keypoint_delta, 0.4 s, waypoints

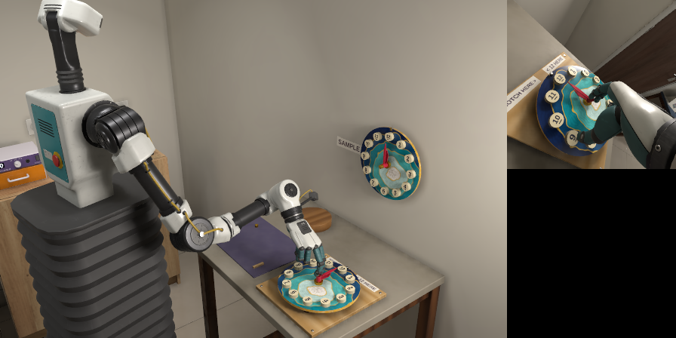R 134 850 1195, -5 100 -6, 58 -2 -81, 73, tips 15 3 124, 24 91 126, 7 91 126, -10 40 66, -22 39 60. Base. Camera 1729, -1 41 91, 100 4 0

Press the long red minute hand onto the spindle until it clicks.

R502490499493498507499502500t500500500i500500500m500501500l500500500 B500500500
